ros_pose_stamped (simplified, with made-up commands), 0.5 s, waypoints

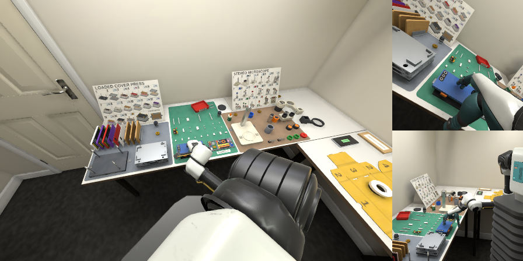R 340 -327 843, 11 3 -99, 82 -57 8, 91, tips 15 -7 124, 24 101 126, 6 97 127, -10 40 66, -21 39 60. Base. Head -47 49. Camera 48 -61 1504, 45 -48 -76, -73 -69 0
pose: {position: {x: 0.3401, y: -0.3268, z: 0.8435}, orientation: {x: 0.884, y: 0.463, z: 0.057, w: 0.013}}
gripper: {position: 0.0906}
thumb: {thumb_x: 0.0147, thumb_y: -0.0069, thumb_z: 0.1243}
index: {index_x: 0.0237, index_y: 0.1008, index_z: 0.1257}
middle: {middle_x: 0.0062, middle_y: 0.0965, middle_z: 0.1273}
ring: {ring_x: -0.0101, ring_y: 0.0404, ring_z: 0.0661}
little: {little_x: -0.0212, little_y: 0.0387, little_z: 0.0597}
base: {forward: 0.0000, left: 0.0000, turn_left: 0.000}
head: {pan: -0.812, tilt: 0.850}

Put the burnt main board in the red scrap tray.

pose: {position: {x: 0.3399, y: -0.3266, z: 0.8450}, orientation: {x: 0.884, y: 0.464, z: 0.056, w: 0.011}}
gripper: {position: 0.0910}
thumb: {thumb_x: 0.0147, thumb_y: -0.0070, thumb_z: 0.1243}
index: {index_x: 0.0222, index_y: 0.1018, index_z: 0.1257}
middle: {middle_x: 0.0057, middle_y: 0.0929, middle_z: 0.1249}
ring: {ring_x: -0.0101, ring_y: 0.0404, ring_z: 0.0662}
little: {little_x: -0.0209, little_y: 0.0388, little_z: 0.0597}
base: {forward: -0.0001, left: 0.0000, turn_left: 0.000}
